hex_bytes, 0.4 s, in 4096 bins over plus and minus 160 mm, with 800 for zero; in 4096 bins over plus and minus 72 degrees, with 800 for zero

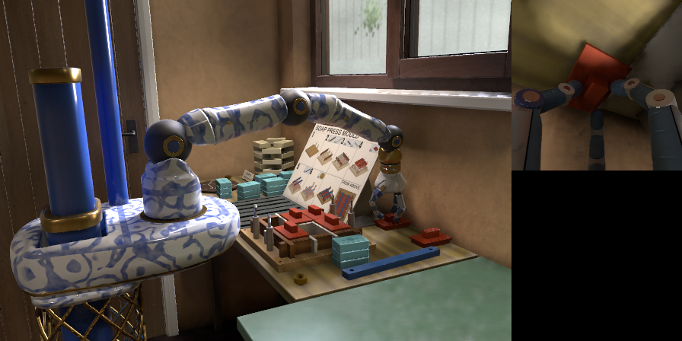R 401 445 1317, 8 98 19, -36 -15 92, 40, tips 0 -28 147, 24 14 147, -25 14 147. Base. Camera 468, -1 21 98, 100 4 0

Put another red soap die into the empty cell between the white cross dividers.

800800800800800800E4A8008388007B67D98018417E2801800800800
